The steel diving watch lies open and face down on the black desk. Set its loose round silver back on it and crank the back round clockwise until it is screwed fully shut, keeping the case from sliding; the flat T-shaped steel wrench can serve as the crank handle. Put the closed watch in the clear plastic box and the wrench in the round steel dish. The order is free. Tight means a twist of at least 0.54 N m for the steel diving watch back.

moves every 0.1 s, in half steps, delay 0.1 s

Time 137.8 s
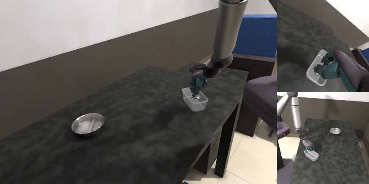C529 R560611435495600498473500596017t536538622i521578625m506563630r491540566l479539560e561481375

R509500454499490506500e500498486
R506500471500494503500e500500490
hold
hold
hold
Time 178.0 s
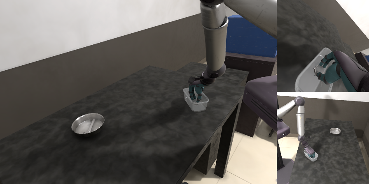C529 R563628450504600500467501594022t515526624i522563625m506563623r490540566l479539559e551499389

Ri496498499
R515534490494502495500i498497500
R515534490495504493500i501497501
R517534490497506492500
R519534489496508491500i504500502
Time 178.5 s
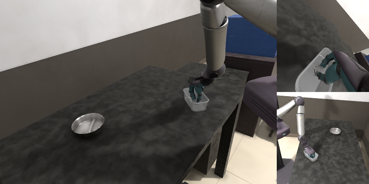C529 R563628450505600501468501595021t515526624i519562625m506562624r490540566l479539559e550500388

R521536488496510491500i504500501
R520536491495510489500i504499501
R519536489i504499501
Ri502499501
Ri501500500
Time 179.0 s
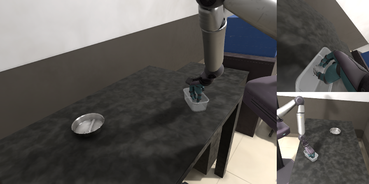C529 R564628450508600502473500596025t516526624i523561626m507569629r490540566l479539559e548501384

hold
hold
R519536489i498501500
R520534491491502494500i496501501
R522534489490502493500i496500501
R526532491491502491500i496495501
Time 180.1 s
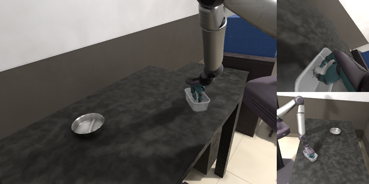C529 R565628450510600500474503596029t514521625i518556624m506575630r490541566l479539559e549500385

R519532489
R522532489
R523532491
R526532491
R527532493
R529532492
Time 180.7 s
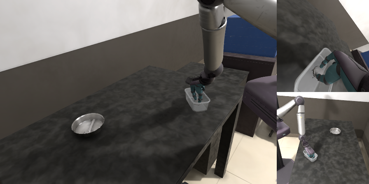C529 R565628451510600500473503596030t515520625i518555624m506575630r490541566l479539559e550500386

hold
hold
hold
R514516495498502497500t501507499i501507501
R507500495500502500500t500502500i501502501e494506487
R503492498t500498500i500501500m500501500
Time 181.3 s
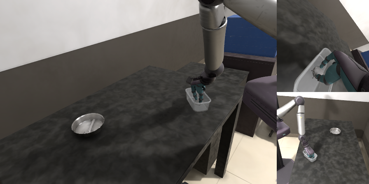C529 R566628450510600499474503596029t515521625i519556624m506575630r490541566l479539559e550499386

R500488497500498500500t499495500i499501500m500504499
R501490494501492502500t500493500i498504500m500506499
R503494490501484502500t500492500i500518501m500508497
R504498488502478503500t500498500i503518501m500503497
R504498488502476503500t500502500i503515501m500499497
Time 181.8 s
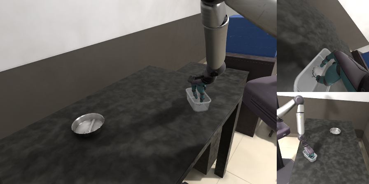C529 R566626449509600500468502595046t515513625i518566625m506581628r490541566l479539559e551498386

R505500487502474503500i504506500m500496498
R505500487502476503500i503503500
R503500490502484503500m500497500
Rm500498500
Ri501500500
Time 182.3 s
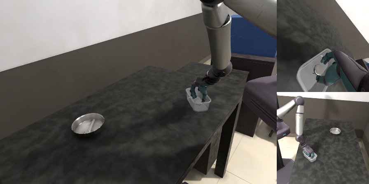C529 R566626447507600504453500588046t515516625i523577625m506577626r490541566l479539559e551499388

hold
hold
R502506499
R502514499
R502516499
R502514499
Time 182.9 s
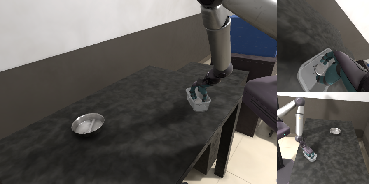C529 R566628447506600504453500588045t515516625i524577625m506577626r490541566l479539559e550501389

R502508499
hold
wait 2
Rt500505500i500495500m500494500
hold
Rt500506500i500495500m500494500
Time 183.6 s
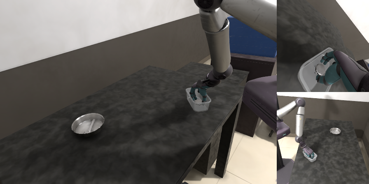C529 R566629447506600504453500588041t515518625i524574625m506574626r490541566l479539559e550502389

Rt500505500i500495500m500494500
Rt500502499i500495500m500499499
Ri500499500m500498499
Rt500507498i499498499m500496498r500500499
Rt501513498i499496499m500494499r500500497l500500497
Rt501516497i499494499m500492498
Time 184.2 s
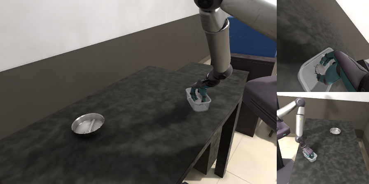C529 R566629447506600504453500588033t515522624i524570625m507570625r490541565l479539559e550502389

Rr500500497
Ri499493498m499491497r500500497l501500498
Rl501501498
Rr499500497l501501498
Ri500495499r499500497l500500498
hold
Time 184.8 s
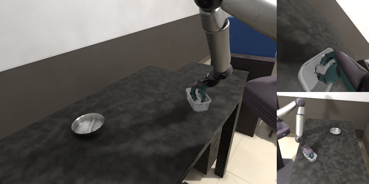C529 R566629447506600504453500588031t515523624i524569625m506570626r490540560l479540554e550502389

Rr500501497l500500498
R503498498
R502494499
R502486499i499494499r500501499l500501499
R502478499t501510498i499495499m500494498
R500474497t500505499r500501500
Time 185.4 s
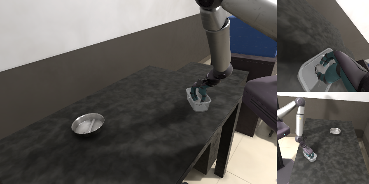C529 R566627447506600503453500588023t515529623i524566624m506567625r490542557l478541552e551500388

R500470497t500505499e511472487
R500474497m500495499r500501499e509476489
R502482499t500507498i500499500e507486493
Rt501508498i500498500m500494498l500501499
Rt501510498m500493498
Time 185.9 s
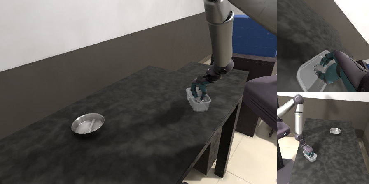C529 R566623447506600504453500588022t516529623i523565624m506567625r490543556l478541551e553495387

hold
hold
R502484499m500493497
R502466499
R502444499
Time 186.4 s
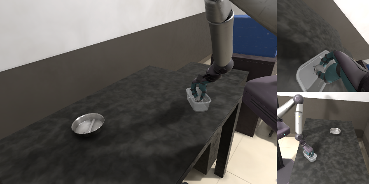C529 R566621447506600504453500588021t516530624i523565625m506567626r490543556l478542551e554493386

R498434497
R474446487
R447468477500502500500
R426486469498506501500
R420494466500510503500
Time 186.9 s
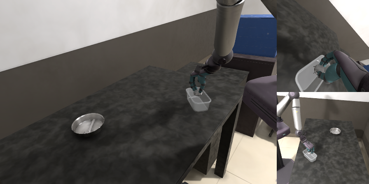C529 R560611445506600504454500589021t516529624i524565625m506567625r490543556l478542551e560483378

R420496463500512503500
R420498463500514503500
R420498463500516503500
R420498466501516504500
R420500466501518504500
